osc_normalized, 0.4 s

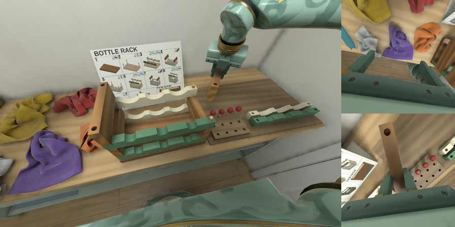R 513 -277 229, 25 -17 -95, -55 -83 0, 26. L 450 457 321, 0 0 -100, 0 -100 0, 110. Base. Camera 159 -15 495, 59 -12 -80, -20 -98 0

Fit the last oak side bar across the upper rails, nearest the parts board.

[-0.244, 0.269, 0.203, -0.006, -0.004, 0.459, 1.00, 0.000, 0.000, 0.000, 0.000, 0.000, 0.000, -1.00, 0.000, 0.000, 0.000]
